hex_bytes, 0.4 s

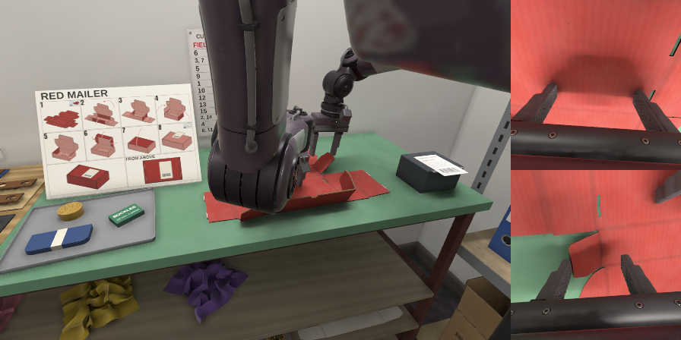R 213 365 787, -9 100 -2, -97 -9 -24, 63. L 75 418 676, -6 96 26, -97 0 -24, 99. Base. Camera 434, 0 48 88, 100 0 0

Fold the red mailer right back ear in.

807A267777387998087098018047FF800800800174800804803
